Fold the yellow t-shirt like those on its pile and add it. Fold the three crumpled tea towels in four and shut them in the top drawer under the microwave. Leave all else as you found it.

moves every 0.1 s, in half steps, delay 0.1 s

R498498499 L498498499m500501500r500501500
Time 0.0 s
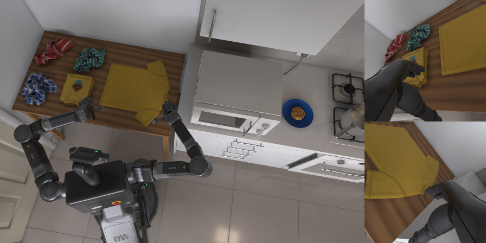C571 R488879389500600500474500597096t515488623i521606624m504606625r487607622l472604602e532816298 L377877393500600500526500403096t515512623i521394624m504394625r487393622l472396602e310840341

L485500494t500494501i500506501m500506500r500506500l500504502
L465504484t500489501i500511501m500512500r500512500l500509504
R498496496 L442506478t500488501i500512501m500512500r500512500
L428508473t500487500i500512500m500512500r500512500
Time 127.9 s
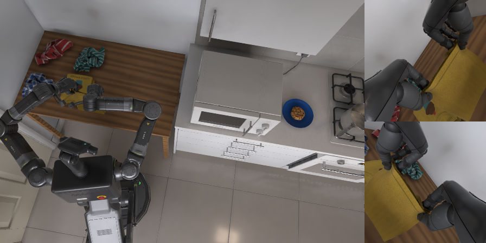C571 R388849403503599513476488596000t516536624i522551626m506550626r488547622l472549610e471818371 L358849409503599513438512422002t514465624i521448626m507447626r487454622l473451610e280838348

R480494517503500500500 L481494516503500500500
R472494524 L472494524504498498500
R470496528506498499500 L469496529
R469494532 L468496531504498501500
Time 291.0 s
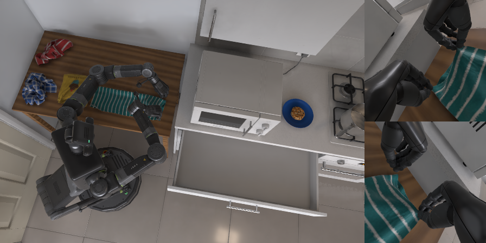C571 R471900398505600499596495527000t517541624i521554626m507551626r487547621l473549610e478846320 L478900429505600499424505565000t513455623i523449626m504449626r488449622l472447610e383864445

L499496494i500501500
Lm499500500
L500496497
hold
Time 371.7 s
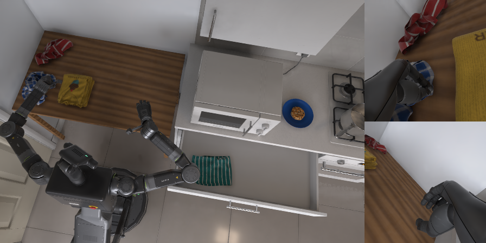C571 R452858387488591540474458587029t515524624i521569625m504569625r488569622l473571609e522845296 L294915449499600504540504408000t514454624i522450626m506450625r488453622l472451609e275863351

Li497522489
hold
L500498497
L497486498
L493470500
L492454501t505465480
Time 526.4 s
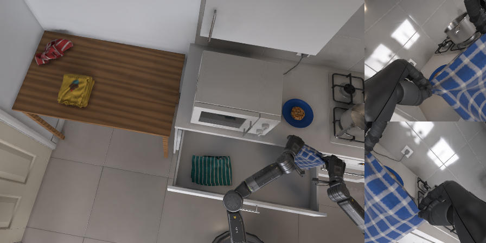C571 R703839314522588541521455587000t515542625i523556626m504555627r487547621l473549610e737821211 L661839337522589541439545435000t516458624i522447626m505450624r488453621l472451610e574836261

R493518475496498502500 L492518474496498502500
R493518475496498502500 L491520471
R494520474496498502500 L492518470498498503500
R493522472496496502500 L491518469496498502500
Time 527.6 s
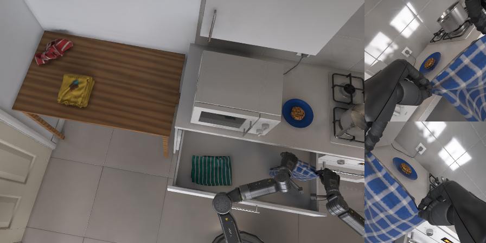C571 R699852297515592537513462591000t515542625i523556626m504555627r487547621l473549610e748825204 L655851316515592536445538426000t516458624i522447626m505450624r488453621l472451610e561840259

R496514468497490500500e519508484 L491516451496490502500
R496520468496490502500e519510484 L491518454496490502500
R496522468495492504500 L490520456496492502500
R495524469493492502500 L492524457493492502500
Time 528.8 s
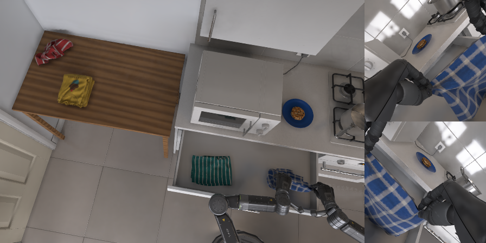C571 R696868280507596529499471596000t516542625i523556626m504555627r487547621l473549610e758832196 L650868291507596529457529414000t516458624i522447626m505450624r488453621l472451610e557843258

R497530478492496501500 L496528472490496503500
R495528479492496501500 L497526473492496501500
R497528480492496501500 L496526475492496501500
R499526482493498500500 L498526476493498502500
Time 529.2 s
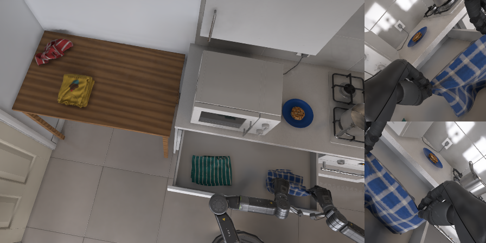C571 R695875276505597524496477597000t516542625i523556626m504555627r487547621l473549610e760834195 L648874285505597523460523411000t516458624i522447627m505450624r488453621l472451610e558845258

R497522483494498501500 L497524478494498501500e500504500
R497522483494498501500 L497522480494498501500
R499520484494498501500 L497520483494496501500
R499518487494498501500 L498518486494498501500
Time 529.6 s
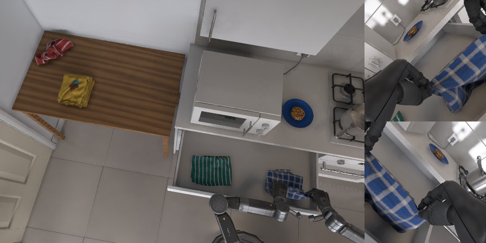C571 R695880273504598519495481598000t516542625i523556626m503555627r487547621l473549610e760836194 L648880281503598519461519410000t516458624i522446627m505450625r488453621l472451610e558846258

L497510490
hold
hold
hold
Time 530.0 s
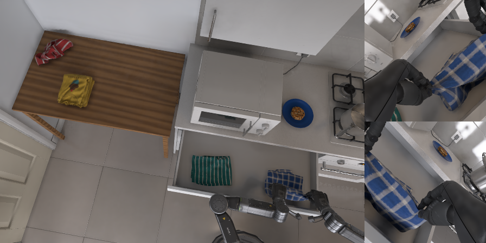C571 R695883271503599517494483598000t515542625i523556626m503555627r487547621l473549610e761837194 L647883279503599517462516409000t516458624i522446627m505450625r488453621l472451610e558848258

hold
hold
R498500499
hold
hold
R501498498
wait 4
R498504499494498501500 L500504497494498501500
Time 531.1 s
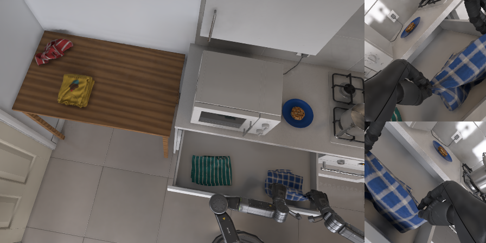C571 R695883271503599517494483598000t515542625i523556626m503555627r487547621l473549610e761837194 L647882279503599517462516409000t516458624i522446627m505450625r488453621l472451610e558848258

R500510500489498502500 L501510498489498502500
R500516503483498503500 L500516500483498503500
R500518503480498503500 L500516500480498503500
R500516503478498503500 L500516500478498503500
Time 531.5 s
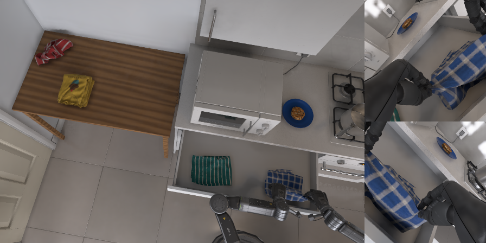C571 R695885271502599510493490599000t515542625i523556626m503555627r487547621l473549610e760838195 L648885279502600510462510408000t516457624i522446627m505450625r488453621l472451610e559848259

R499514504478498503500 L499516502476498505500
R500514510478498503500e482494521 L500516507475498504500
R501514516475498504500 L501514513476498502500
R503510522476498502500 L501510518478498503500
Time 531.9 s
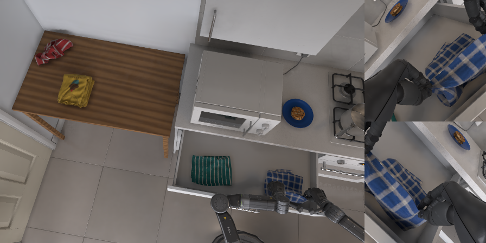C571 R695889272499600494492506599000t515542625i523556626m503555627r487547621l473549610e758838198 L648889279499600493464493407000t516457624i522446627m505449625r488453621l472451610e560850259

R504510525479498502500 L503508522480498503500
R504506525483500503500 L503506522482498501500
R505504521486500502500 L503504520484498501500
R502500511
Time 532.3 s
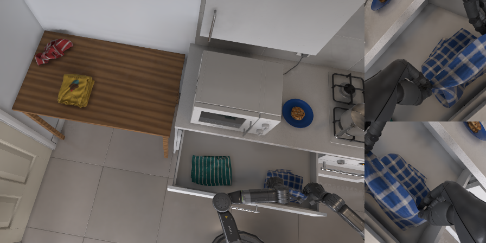C571 R696892277497597478490522597000t515542625i523556626m503555627r487547621l473549610e752838204 L648891283497597478465478409000t516457624i522446627m505449625r488453621l472451610e563851260

hold
R500496497500500500500 L500498497
hold
hold
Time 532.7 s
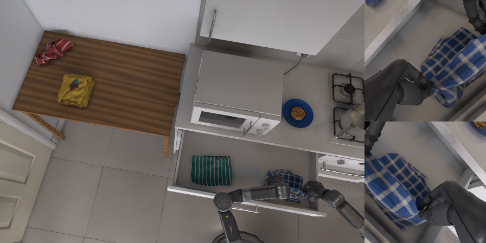C571 R696892279497597474490525596000t515542625i523556626m503555627r487547621l473549610e751839206 L648891284497597474465475410000t516457624i522446627m505449625r488453621l472451610e564851260

hold
hold
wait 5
R502502507 L502502507
R505508516503498500500 L504506515502500501500
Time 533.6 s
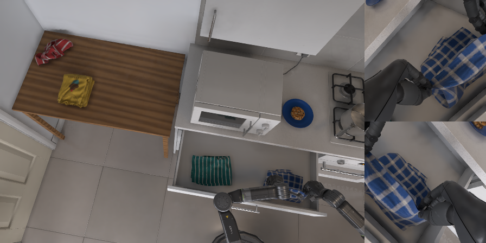C571 R696892279497597474490525596000t515542625i523556626m503555627r487547621l473549610e751839206 L648891285497597474466475410000t516457624i522446627m505449625r488453621l472451610e564851260

R507512525 L505512524504498501500e508500503
R507514528506498499500 L506514526506498499500
R508518530506498499500 L507516525506498499500
R509520529508498499500 L507520525506498499500
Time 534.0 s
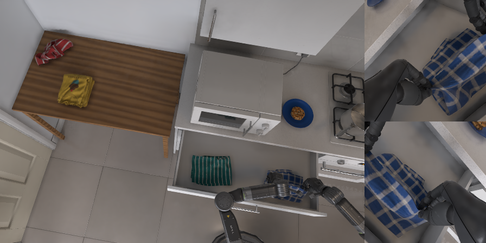C571 R697895284497597477489523597000t515542625i523556626m503555627r487547621l473549610e749841208 L650894290497597477466477409000t516457624i522446627m505449625r488453621l472451610e565851261

R509524529511498498500 L508526526510498500500
R507528528513498499500e496516505 L506528526514498498500
R506532526514498498500e496518505 L506532522516498499500
R505534524516498499500e499520502 L505534521517498497500
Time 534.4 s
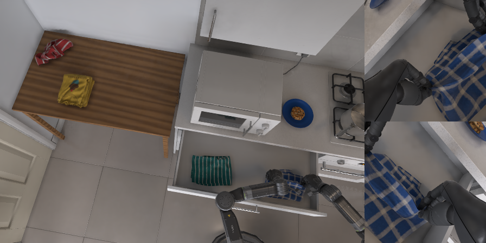C571 R699901291498599484487516598000t515542625i523556626m503555627r487547621l473549610e748844209 L651900296498599484467484407000t516457624i522446627m505449625r488453621l472451610e567854261

R505534521518498499500 L505536516517498497500
R505534514518500499500 L502534514517498497500
R503534510516500499500 L501534508516500499500
R502532507516500499500 L501532506516500499500
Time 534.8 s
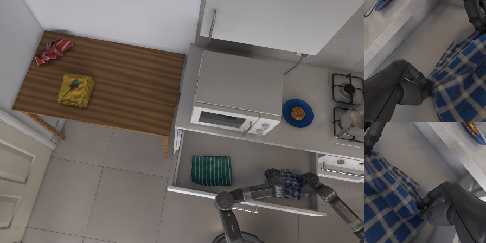C571 R700908295500600496487504599000t515542625i523556626m503555627r487547621l473549610e749848209 L652908300499600495468495405000t516457624i522446627m505449625r488453621l472451610e567858261

R502530504514500498500 L500530503514500498500
R503526500511500498500 L502526501511500498500
R501512498507500500500 L500512500508500499500
R500504497
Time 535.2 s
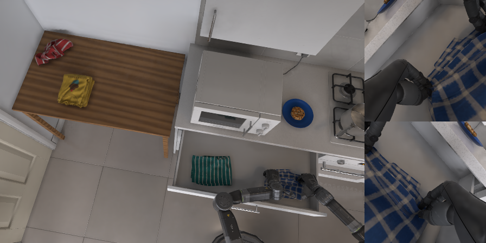C571 R701914297500600504487496599000t515542625i523556626m503555627r487547621l473549610e750853208 L653914301500600504468504405000t516457624i522446627m505450625r488453621l472451610e566862260

hold
hold
R501492506 L501492506
R502486511 L502486511
R502484514 L502484514
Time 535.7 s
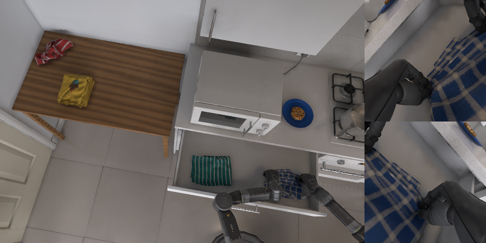C571 R701914297500600505487495599000t515542625i523556626m503555627r487547621l473549610e750853208 L653914302501600505468505405000t516457624i522446627m505450625r488453621l472451610e566862260

R502490514 L502490514
R502496514 L502498514
R501504513 L502504514
R502510511e490502510 L500512510
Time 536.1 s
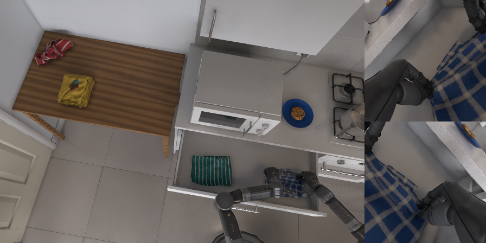C571 R701913301500600505487495599000t515542625i523556626m503555627r487547621l473549610e749853209 L653912305501600505468505405000t516457624i522446627m505450625r488453621l472451610e567862260

R501514508 L500514507e506502502
R500510503501500498500 L500510503
hold
hold
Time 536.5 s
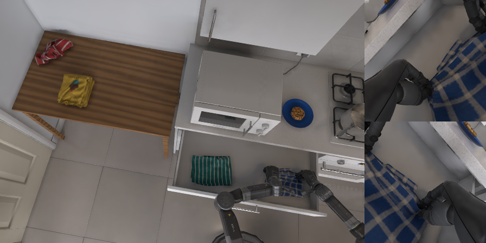C571 R701915303500600505487495599000t515542625i523556626m503555627r487547621l473549610e747853211 L654914307501600505468505405000t516457624i522446627m505450625r488453621l472451610e568862261

hold
hold
R499498502t505538479i496478490
R499498504t503524488i497488494m501493495r500507501l499505500
R498498506t500498498i498505499m500509499r500514501l499515501
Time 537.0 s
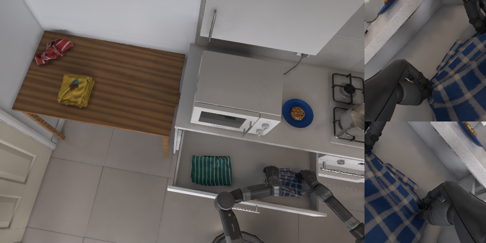C571 R701915303501600505487495599000t516542625i523556626m503555627r487547621l473549610e747853211 L654915307501600505468505405000t516457624i522446627m505450625r488453621l472451610e568862261

R500498507t500481499i499516500m500514499r499522501l500520500
R500496507t500477500i499515500m500513499r501515500l500516500
R499496504i499512499m500511499r501509499l501508499
R496496505t500493500i499503499m500505499r501505499l500507499
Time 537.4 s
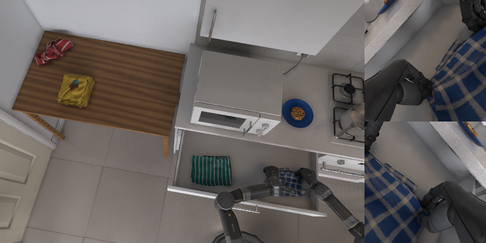C571 R701915304501600505487495599024t515528624i521569626m504567626r487567622l472568610e746854212 L654915307501600505468505405000t516457624i522446627m505450625r488453621l472451610e568862261

R498498506t500499500
R498498506
R499498504
R499498504
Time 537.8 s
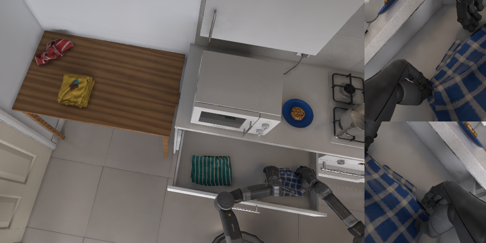C571 R701915306501600505487495599036t515521624i521572625m504572625r488572621l472574609e745854213 L654915307501600505468505405000t516457624i522446627m505450625r488453621l472451610e568862261

R499498504
hold
hold
hold
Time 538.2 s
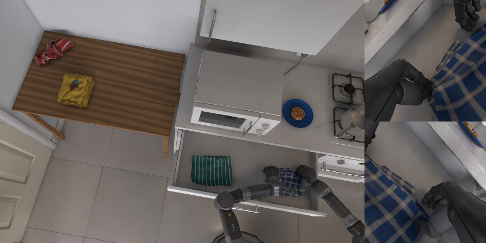C571 R701915307501600505487495599036t515521624i521572625m504572625r488572621l472574609e744854213 L654915307501600505468505405000t516457624i522446627m505450625r488453621l472451610e568862261

R497484500
R495470504
R492460507
R491460506
R489468505496502499500
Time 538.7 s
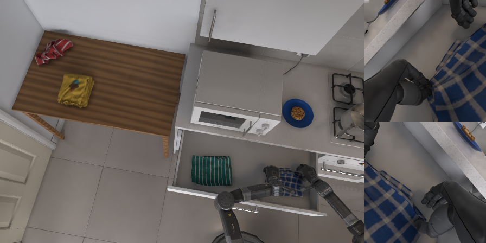C571 R700911308501600505487495599036t515521624i521572625m504572625r488572621l472574609e743852214 L654915307501600505468505405000t516457624i522446627m505450625r488453621l472451610e568862261

R488480503490502500500
R482492504483504500500
R479498505476506500500
R478500503472506497500
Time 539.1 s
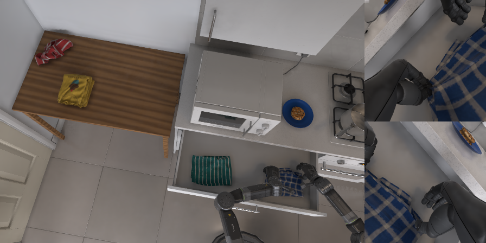C571 R697907309501600498488502599036t515521624i521572625m504572625r488572621l472574609e739850217 L654915307501600505468505405000t516457624i522446627m505450625r488453621l472451610e568862261

R476500502472506497500
R476502500474506498500
R476506500474506498500
R477508498476506500500
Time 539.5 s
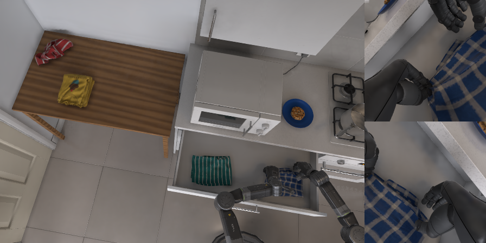C571 R693907309501598479493521597036t515521624i521572625m504572625r488572621l472574609e726850224 L653915307501600505468505405000t516457624i522446627m505450625r488453621l472451610e568862261

R475508497478504499500
R480508497481504499500
R481508496484504498500
hold
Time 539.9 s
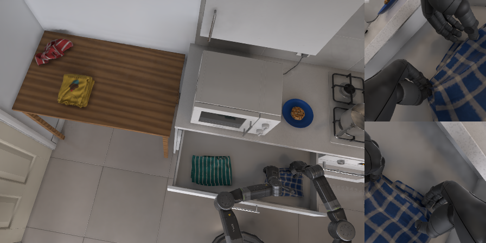C571 R688909309501593463496537593036t515521624i521572625m504572625r488572621l472574609e711851229 L653915307501600505468505405000t516457624i522446627m505450625r488453621l472451610e568862261

hold
hold
R501498496
hold
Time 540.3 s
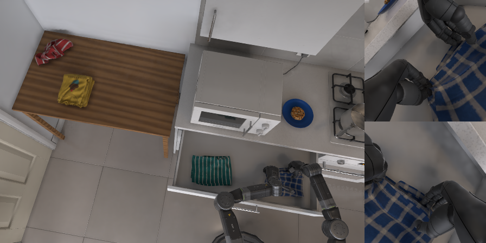C571 R686910308501591459498541591036t515521624i521572625m504572625r488572621l472574609e706852229 L653915307501600505468505405000t516457624i522446627m505450625r488453621l472451610e568862261

hold
hold
hold
R504498495
hold
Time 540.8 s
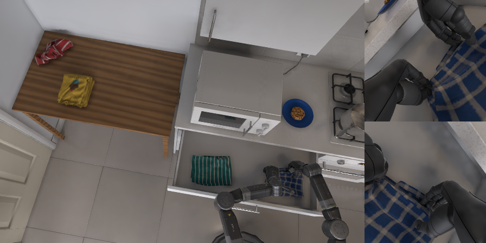C571 R686910308501591459498541591036t515521624i521572625m504572625r488572621l472574609e706852229 L653915307501600505468505405000t516457624i522446627m505450625r488453621l472451610e568862261

hold
R501496496
hold
hold
R502502501
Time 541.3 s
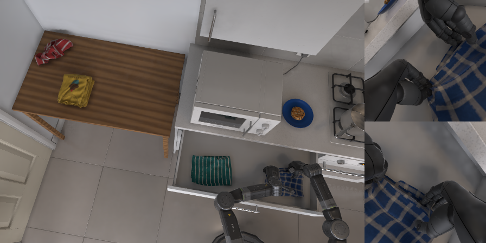C571 R686910308501591459498541591036t515521624i521572625m504572625r488572621l472574609e707852229 L653915307501600505468505405000t516457624i522446627m505450625r488453621l472451610e568862261

R502504507504500501500
R499508509507500500500
R501510508508500499500
R500514503506500499500
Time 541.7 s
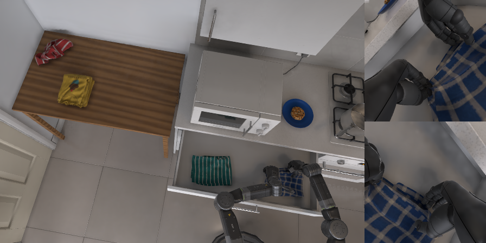C571 R686911310501593462498538593036t515521624i521572625m504572625r488572621l472574609e705853230 L653915307501600505468505405000t516457624i522446627m505450625r488453621l472451610e568862261

R501516498
R502514497
R501512496
R500506497
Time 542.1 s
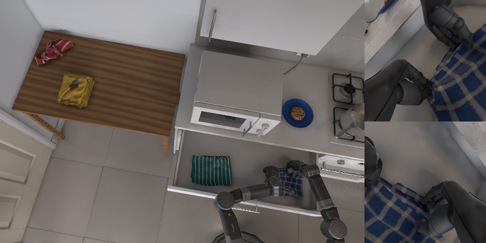C571 R687915311501593464498536593036t515521624i521572625m504572625r488572621l472574609e705855229 L653915307501600505468505405000t516457624i522446627m505450625r488453621l472451610e568862261

R501502496
R501500496i501501501
hold
hold
